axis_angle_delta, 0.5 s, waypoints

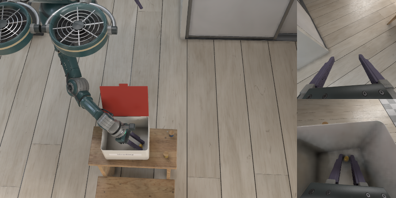R 384 -603 522, 59 -13 -80, -20 -98 0, 24. L 341 329 483, 46 -28 -84, -44 -89 5, 80. Camera 505 -1134 1906, -6 49 -87, 100 6 -4

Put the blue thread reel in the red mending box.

right position: -0.4 0.2 2.2; rotation: -0.25 0.63 -0.74 0.2; gripper: 3.0
